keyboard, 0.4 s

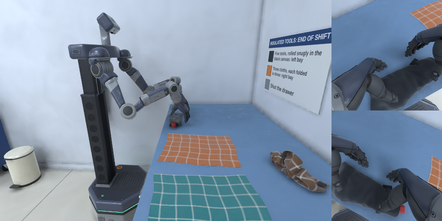R 75 405 1148, -31 88 35, 93 35 -5, 90, tips 14 -5 125, 21 100 126, 4 99 125, -13 99 122, -27 99 105. L 88 405 1264, -39 88 -26, -92 -36 16, 90, tips 15 6 125, 21 -99 126, 4 -99 126, -12 -99 122, -28 -98 106. Base. Camera 1282, -1 30 95, 100 4 0

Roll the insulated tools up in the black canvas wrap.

R> d3 r30 k1 l5 x1 L> d3 r30 s1 l5 x1
